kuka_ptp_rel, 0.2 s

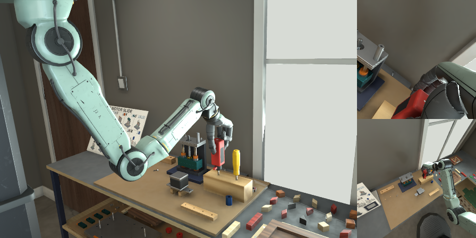R joints 9 19 105 10 -88 -13, 666 -37 203, 0 0 -100, 99 13 0, 36, tips 20 27 148, 30 82 150, 8 82 150, -13 49 71. Torso joints 734. Base. Camera -233 -786 641, 66 71 -26, 72 -69 -6

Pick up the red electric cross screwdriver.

PTP_REL {A1 -0.01, A2 0.32, A3 0.42, A4 -0.01, A5 -0.71, A6 0.13}
GRIP(21.1)
SET_ring({ring_x 0.0, ring_y 0.4, ring_z -1.5})
